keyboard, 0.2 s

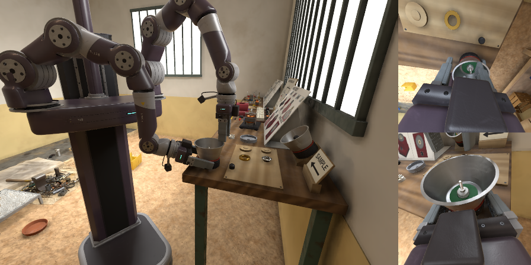R 34 309 617, 94 33 10, 11 0 -99, 94. L 95 218 628, 0 100 0, -34 0 -94, 55. Base. Camera 332, 0 31 95, 100 0 0

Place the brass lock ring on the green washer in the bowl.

R> x40 L> d44 f5 w9
